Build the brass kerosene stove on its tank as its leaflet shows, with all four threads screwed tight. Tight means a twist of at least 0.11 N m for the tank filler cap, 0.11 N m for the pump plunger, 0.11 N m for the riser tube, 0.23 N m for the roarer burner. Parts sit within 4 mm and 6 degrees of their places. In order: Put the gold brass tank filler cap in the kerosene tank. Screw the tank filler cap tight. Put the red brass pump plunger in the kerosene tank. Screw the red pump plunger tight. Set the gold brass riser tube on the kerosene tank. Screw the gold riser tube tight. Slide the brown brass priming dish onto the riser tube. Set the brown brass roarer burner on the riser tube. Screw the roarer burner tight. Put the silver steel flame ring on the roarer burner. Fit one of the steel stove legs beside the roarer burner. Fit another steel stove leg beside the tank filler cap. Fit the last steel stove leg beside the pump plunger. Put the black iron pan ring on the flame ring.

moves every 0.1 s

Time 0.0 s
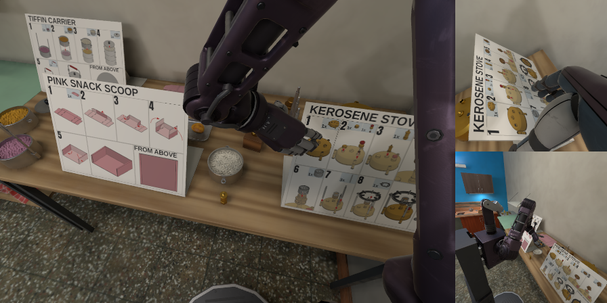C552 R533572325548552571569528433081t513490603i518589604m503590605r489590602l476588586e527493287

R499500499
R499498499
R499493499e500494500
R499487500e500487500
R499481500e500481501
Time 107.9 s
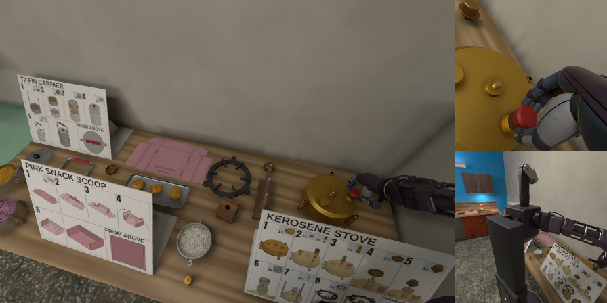C552 R604659333499600500493500600023t511521604i520557605m505556605r492534549l482533544e611562269

R499499501500554500500
R499500500499554500500
R499500501499553499500m499495498r499501499l500501499
R498500501499553499500e485509528
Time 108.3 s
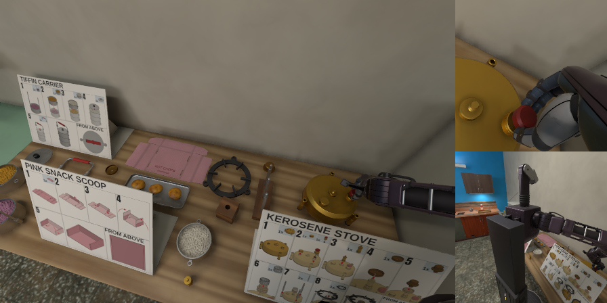C552 R605658332499600500564500577023t512520605i520556605m505556605r492534548l482534544e609565272

R499500501500553499500
R499500501500554499500
R499499501499554500500t504516496r500501499e477511532
R499500501499554500500
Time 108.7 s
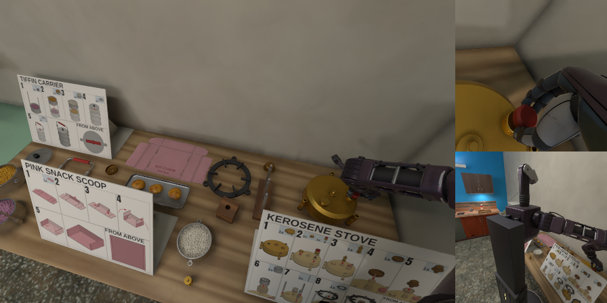C552 R605659332500600500599500512023t512521604i520557606m504557605r491535548l482535543e602569283

R499500501499554499500e472505532
R499500500500552499500t502512497i500495498m500496498e471502532
R499499501500540500500t500504500i500498500m500499500e476501526
R499499501500524500500t499499500i500501500m500501500
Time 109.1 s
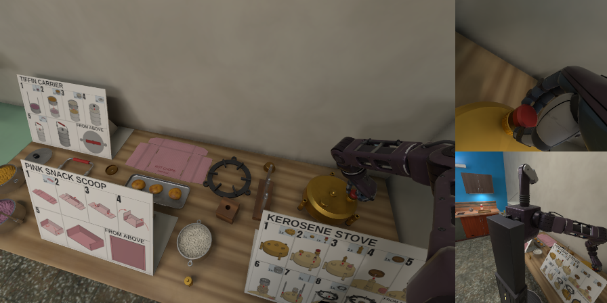C552 R605659332500600500584500446024t512521605i520558605m504557605r491536547l482535543e592570294

R500499501500505500500t500496500i499503500m500503500e494499506
R500500500500488500500t501495500i499505500m500504500e502494500
R499500500500469500500t501495500i500505500m500506500r500499504l500500502
R499499499500455500500t501497500m501503500r500499503l500499503
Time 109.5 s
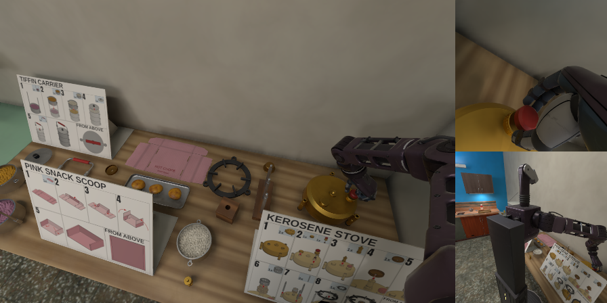C552 R605659332500600500590500456033t512516605i519562606m504562605r491535548l482535543e592568295

R499499498501448500500r500499506l500498505e526491475
R499500498501447501500r500499504e529498466
R499500499500446501500r500500503l500500502
R499499500500446500500t500501500r500500502l501500501e525499462
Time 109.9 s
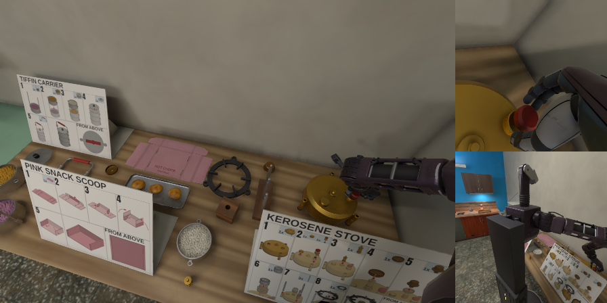C552 R605659332500600499596501529036t513515605i520564606m505563605r492534553l482533548e602566283

R499499500501446500500r500500502l501500501
R500499499501446500500i500499500
R500499499501446500500l500500501
R500499499501446501500l500500501
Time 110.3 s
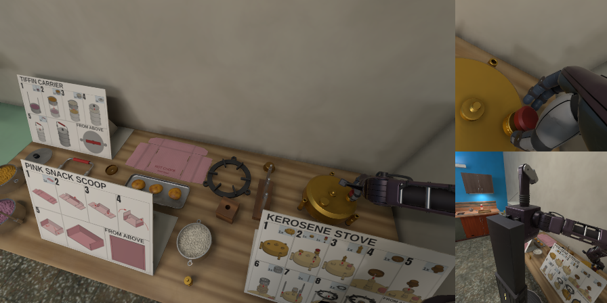C552 R604659333500600500548500587035t513516605i520563606m505563605r492534555l482533549e610564271

R500499500500447501500
R500499500501446500500
R501499501501446500500
R501499500500447500500e493508514
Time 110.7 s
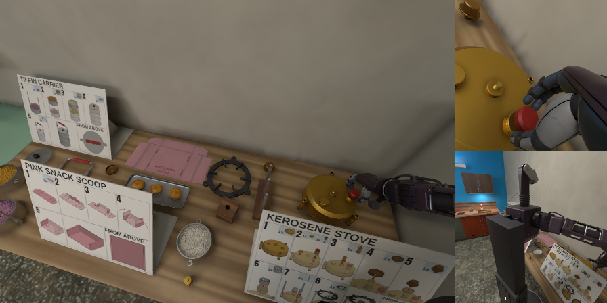C552 R604659332500600500474500597035t513516605i520563606m505563605r492534555l482533550e611563269

R500499501500447500500
R500500499499449500500t500505500i500494500m500496501
R499499499499461501500
R498498499500476501500t500505500i500494500m500495500
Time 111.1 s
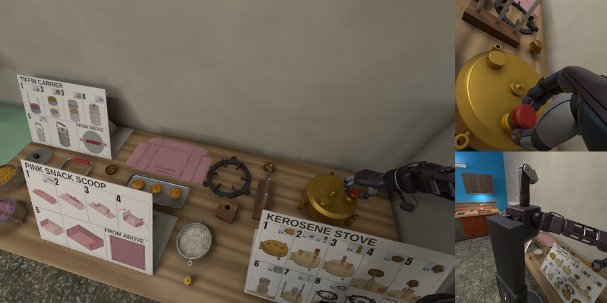C552 R605659332500600500418500558028t513519605i520559606m505560606r492534555l482533550e605569278

R498499499500495500500t500502500i500498500m500494500
R499499500500512500500t500505499i500497499m500498499
R499500500500531500500t500510498i499496499m500497499r500500498l500500498
R499499500500545500500t501512497i499495498m500497498l501500498
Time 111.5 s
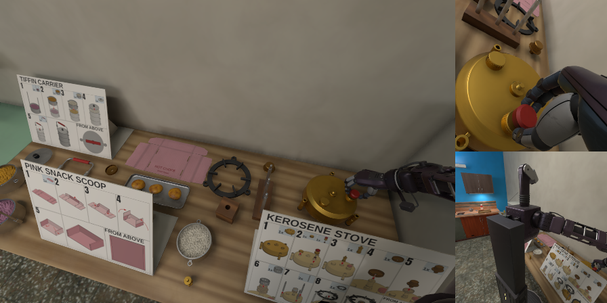C552 R605659332500600500426500568025t512520605i520557605m505557605r492534555l482533549e607568275

R499499499500553500500t502512497i499494498m500496498r500500497
R499499500500554500500t502513497i499493498m500495498l501501498
R498498501500553500500t503514496i499492498m499494498r500500498
R498498501500554499500t503516496i499491498r500500498l500500498e502499495
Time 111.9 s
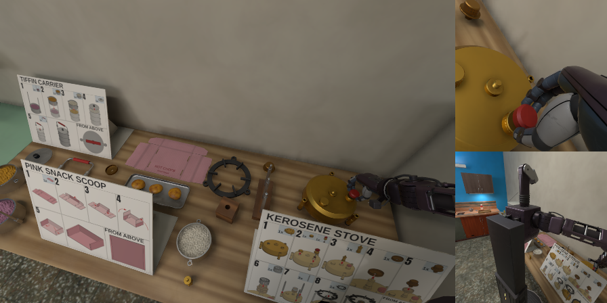C552 R604659332499600500492500600024t511521604i520557605m505557605r492534552l483534547e611563269

R498499501500554499500r500500498l500500498
R499499500500554500500i499493499r500500498
R499499501500554500500r500500498l500500498e490508519
R498499501500554499500
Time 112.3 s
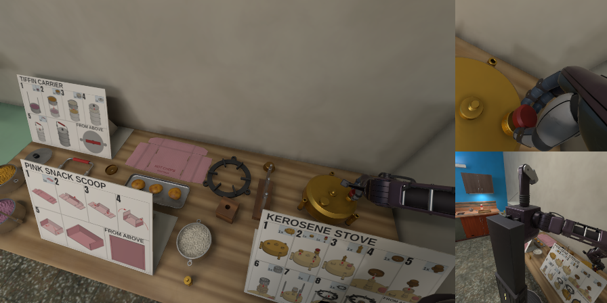C552 R605659332499600500564500577023t512520604i520556606m505556605r492534550l482533545e609566272

R498499501499553499500r500501498l500501499e482509531
R499499501499554500500
R499499501500554500500e478509531
R499499501500554499500
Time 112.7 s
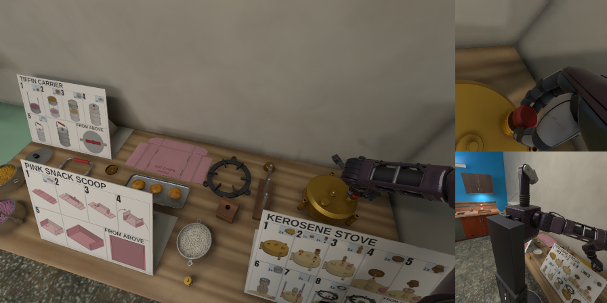C552 R605659332499600501599501511023t512521605i520556606m505556605r492535548l482534544e602569283

R499499501499553499500t504516495i498492497r500501499l500501499e472505533
R499499501499552500500t503512497i499494498m500496499e471502532
R499499501500540500500t501504500i500498500m500499500l500499500e476501525
R499499501500525500500t499499500i500501500m500501500r500499501l500499501
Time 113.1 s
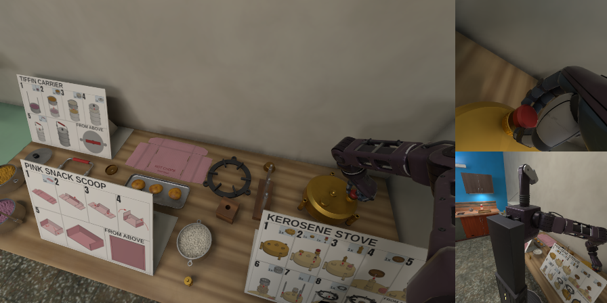C552 R605659332500600500584500446024t512520604i520557606m505557605r492536547l482535543e592571294

R499499501500506500500t500497500i500503500m500503500e493497506
R499499501500488500500t500495500i500505500m500505500
R499499500501468500500t501495500i500507500m500506500r500500502l501499502
R500499499501453500500t501497500i500504500l501498503
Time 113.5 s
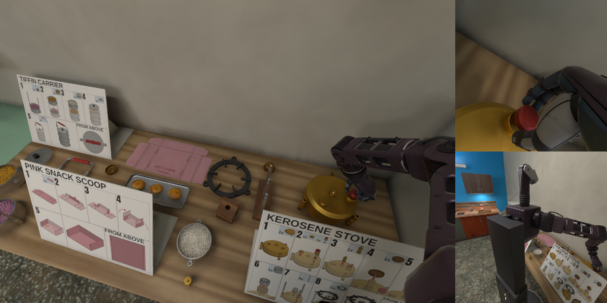C552 R605659332500600500590500457034t511516605i520562606m505562605r492535549l482534544e592569294

R499500498500444500500t501499500m501501500r500499505l501499504e527491473
R498500498500443500500l500500503e529499465
R499499499501444500500t501501500i500499500r500500503l500500502
R500499500501443500500r500500502
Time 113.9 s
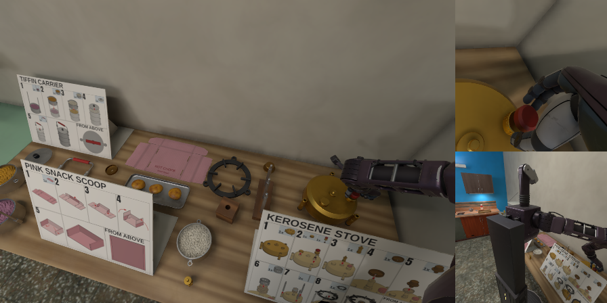C552 R605659332500600500594500534036t512515605i520564606m505563605r492534553l482533548e603566282

R499499500500443501500l500500502e522495463
R499499500500442501500r500500502
R500499499501443500500
R500499499501443500500
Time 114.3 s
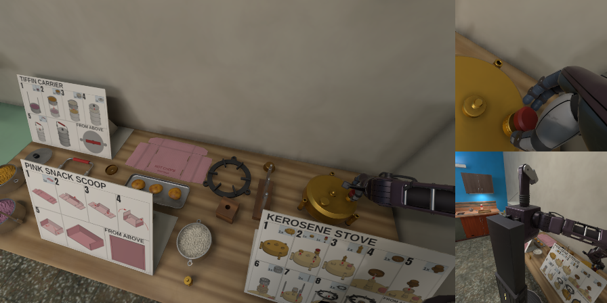C552 R604659333500600500540500592035t513515605i520563606m506563605r492534555l482533550e610564270

R500500499501443500500
R500499500501445501500t500505500i500494500m500495500
R501499500500458501500
R501498500500474500500t500505500i500494500m500495500
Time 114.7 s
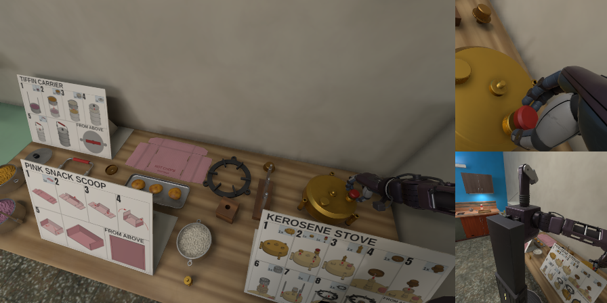C552 R604659332500600500468500595028t513519605i520559606m506559605r492534556l482533550e610563270

R500498500500488500500t500505500i500496500m500495500
R499499500500496500500t500505499i499497499m500498499r500500499
Rt500510497i499494498m500496498r500500497l500500498
Rt500515495i499492497m499494497l501500498
